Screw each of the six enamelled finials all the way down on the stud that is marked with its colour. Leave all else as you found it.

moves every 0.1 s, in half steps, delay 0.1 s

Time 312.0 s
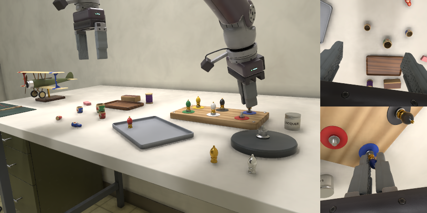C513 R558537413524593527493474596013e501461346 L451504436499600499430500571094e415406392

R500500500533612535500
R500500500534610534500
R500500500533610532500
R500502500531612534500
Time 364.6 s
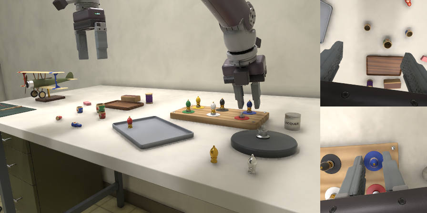C513 R558538413525593528586493449036e501462346 L451504436499600499430500571094e415405392

R494452497499494499500
R479448496491470492500
R462458493484446485500
R455472492479424479500
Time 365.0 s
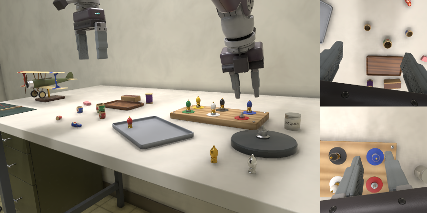C513 R554529412524593528594485469036e499450346 L451504436499600499430500571094e415405392

R453484490474410475500
R452494492473406473500
R452496492473406473500
R450498490473406476500
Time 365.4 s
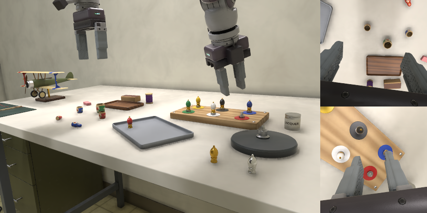C513 R545528411523593527590469530036e495443346 L451504436499600499430500571094e415405392

R450498490473406476500
R452498492474406475500
R452498492473404476500
R452498492474404477500
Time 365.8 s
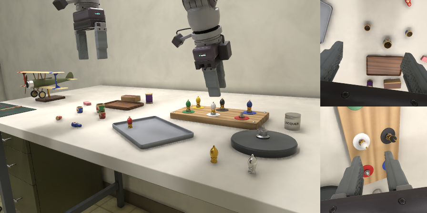C513 R534527409522594524532469590036e488436346 L451504436499600499430500571094e415405392

R452500492474404477500
R452498492474404477500
R452498492476404479500
R453498490476404479500
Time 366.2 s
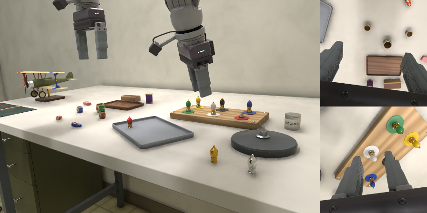C513 R523527408521595523460487591036e484432346 L451504436499600499430500571094e415405392

R452498492476404479500
R452498492476404479500
R452500492477404480500
R453500490477404480500
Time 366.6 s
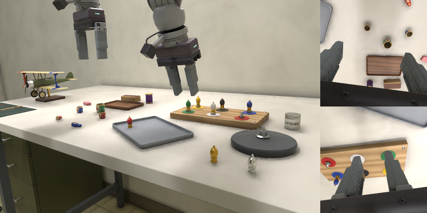C513 R513527407520596521409510541036e478428346 L451504436499600499430500571094e415405392

R450500490477404480500
R452498492477404480500
R452498492479402482500
R452498492477402483500
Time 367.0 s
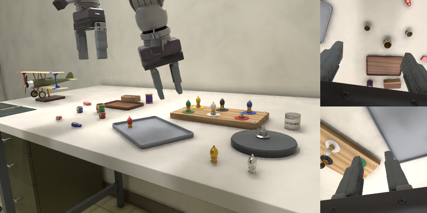C513 R504527405519596519406523477036e474426346 L451504436499600499430500571094e415405392

R453498490477404483500
R452498492480404483500
R452500492480402483500
R453500490479402485500
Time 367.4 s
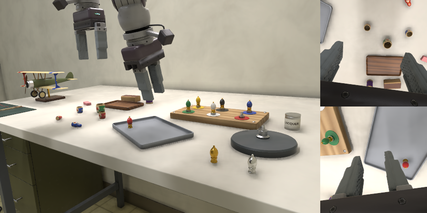C513 R493527404518597517458523412036e468422347 L451504436499600499430500571094e415405392

R453502490479402485500
R453504493482402485500
R455510492483402486500
R462520493482404487500
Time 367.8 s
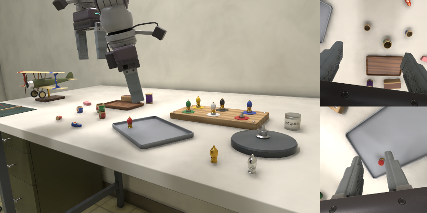C513 R483529403517597515530510405036e463421348 L451504436499600499430500571094e415405392

R470530493483414489500
R484536496490448493500
R497534497
R500520497500498500500
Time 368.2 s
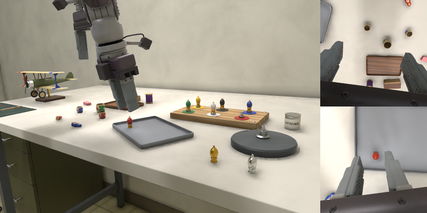C513 R479535402516598513566499425036e462424350 L451504436499600499430500571094e415405392

hold
hold
hold
hold
hold
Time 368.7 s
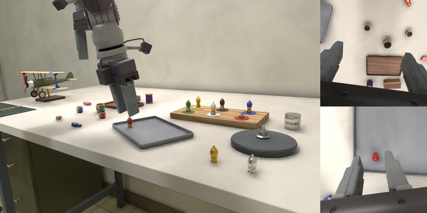C513 R479537402516598513566500425036e462426351 L451504436499600499430500571094e415405392

hold
R501500496
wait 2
R501500499500500500495
R501516499
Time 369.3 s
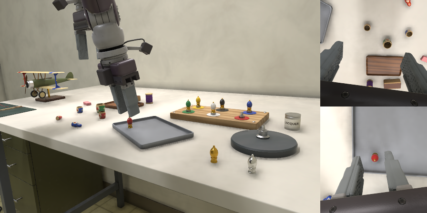C513 R479537402516598514566500425036e462426351 L451504436499600499430500571094e415405392

R503532497500500500497
R503534497
R500526497
R500514497
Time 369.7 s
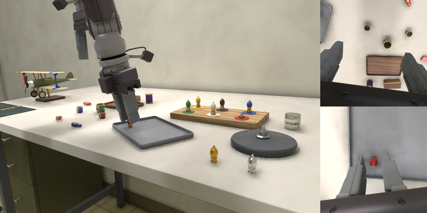C513 R480543402516598513566499425028e463431353 L451504436499600499430500571094e415405392

hold
hold
R499496499503500500472
hold
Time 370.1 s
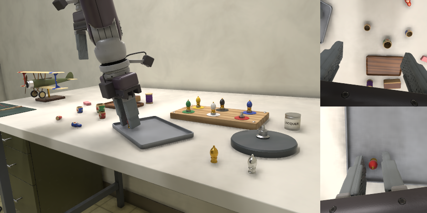C513 R480545402516598513566500425027e463432354 L451504436499600499430500571094e415405392

R500498497500500500500
hold
hold
hold
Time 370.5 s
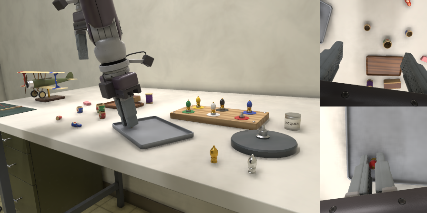C513 R480545402516598514566500425012e463432354 L451504436499600499430500571094e415405392

R500476497
R501452499
R510434496
R527428496500502500500
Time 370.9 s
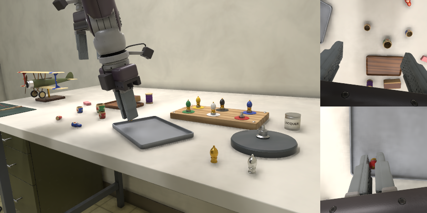C513 R480538402516598514566500425012e462428352 L451504436499600499430500571094e415405392

R558442493500504500500
R585464491499506501500
R599484491500508500500
R605494491499506499500
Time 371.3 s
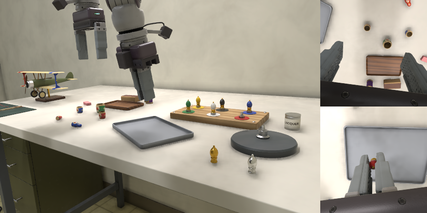C513 R496528401515598513563501422012e471422347 L451504436499600499430500571094e415405392

R603496490500506497500
R603496490500506497500
R602498491501506499500
R603500490501506499500
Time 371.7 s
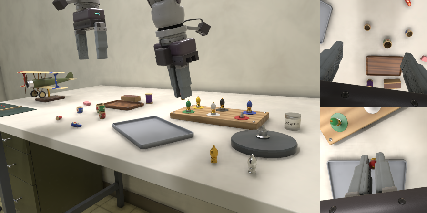C513 R516528399516598512560500420012e480424346 L451504436499600499430500571094e415405392

R605498491500506497500
R599500491500506497500
R588508491
R572514493501504499500
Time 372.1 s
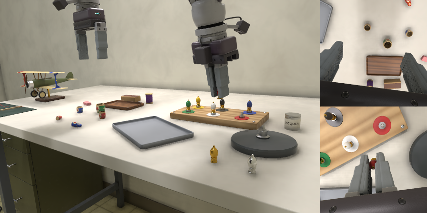C513 R537528397516598511557500418012e492432344 L451504436499600499430500571094e415405392

R541522496
R516528499
R501520499
R499506499
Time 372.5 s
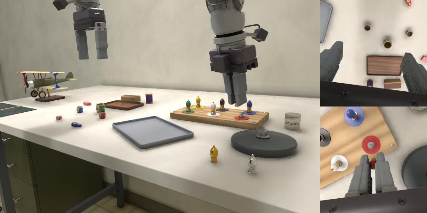C513 R545533397517598512555500417012e498439344 L451504436499600499430500571094e415405392

hold
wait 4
R497498500
hold
hold
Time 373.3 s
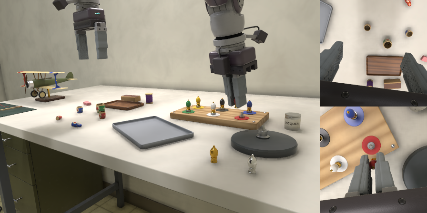C513 R545534397517598512556500417012e497440344 L451504436499600499430500571094e415405392

hold
R511500506
R521504515
R521510515
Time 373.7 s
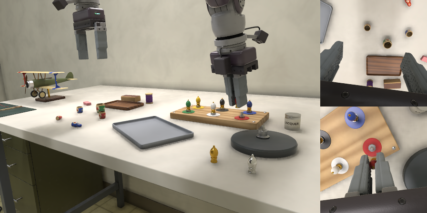C513 R546534398517598512555500417012e498441345 L451504436499600499430500571094e415405392

R514514508
R506510503
R500506500
R499504499
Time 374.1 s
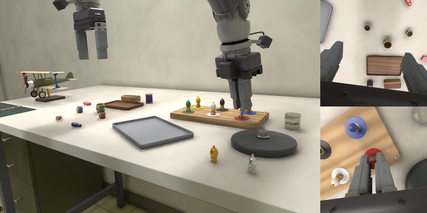C513 R549537400517598512555500417012e500448346 L451504436499600499430500571094e415405392

R499506499
R499506499
R499504499500502500500
R499502496500514500500
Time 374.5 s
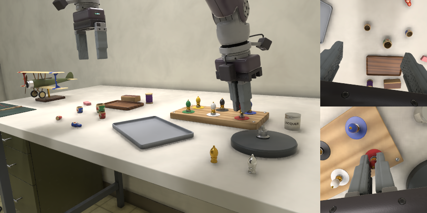C513 R549538400517598512555500416012e500449346 L451504436499600499430500571094e415405392

R499502496500528500500
R499500496500536500500
R499500496500536500500
R499496496500522500500
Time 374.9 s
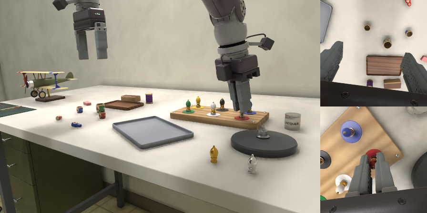C513 R549538400520598507534500406012e499451347 L451504436499600499430500571094e415405392

R499494496500508500500
R499492496
hold
hold
R499494499500500500513
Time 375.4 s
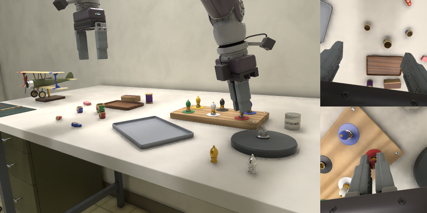C513 R549538400520598506531500405012e499450347 L451504436499600499430500571094e415405392

R499496499500498500500
R499498499500482503500
R497500497500462506500
R499498499501454507500
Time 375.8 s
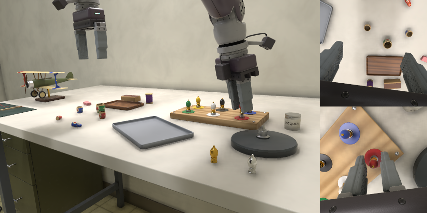C513 R549538400518598508540500408025e500451347 L451504436499600499430500571094e415405392

R499498499503456506500
R499498499503472503500
hold
hold
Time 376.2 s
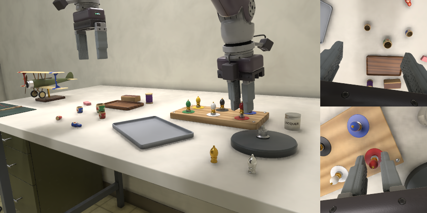C513 R549538400512598513562503422025e501450345 L451504436499600499430500571094e415405392

hold
R499498499500506503475
R497498497501518504500
R499498496507556507500
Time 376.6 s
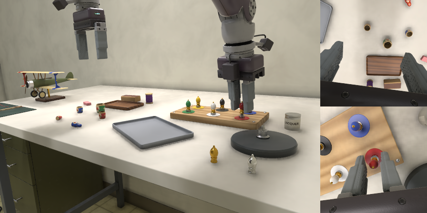C513 R549538401511598513561504421016e501451345 L451504436499600499430500571094e415405392

R497500497511594514500
R497498497514614517500
R497498497514618517500
R497498497514618517500
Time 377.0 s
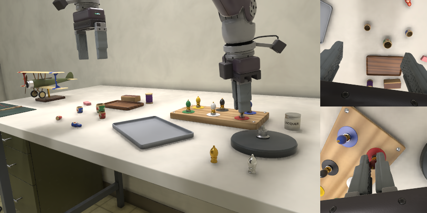C513 R549538400511598513504513401012e501451345 L451504436499600499430500571094e415405392

R499498499516618518500
R499498499517618517500
R499498499516618515500
R499498499516618515500
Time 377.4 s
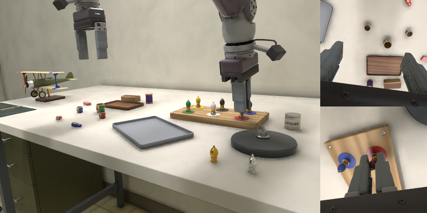C513 R549538400511599512425516436013e501451345 L451504436499600499430500571094e415405392

R499498499516618515500
R499498499516620515500
R499500499514620517500
R499500499516618518500
